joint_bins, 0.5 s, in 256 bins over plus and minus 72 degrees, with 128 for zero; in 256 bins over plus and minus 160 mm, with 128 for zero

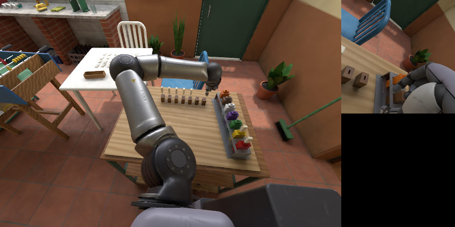R joints 116 49 -105 116 110 -54 -60, -97 -581 973, -1 -1 -100, -50 -87 2, 16, tips 13 19 104, 12 60 106, 5 36 62, -8 34 55. Torso joints 753. Base. Head -85 52. Camera 56 -78 1419, 5 -61 -79, -100 -9 0

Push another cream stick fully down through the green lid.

130 132 135 106 129 124 114 52 128 128 128 128 128 128 128 128 128 128 128 128 128 128 128 128 128 128
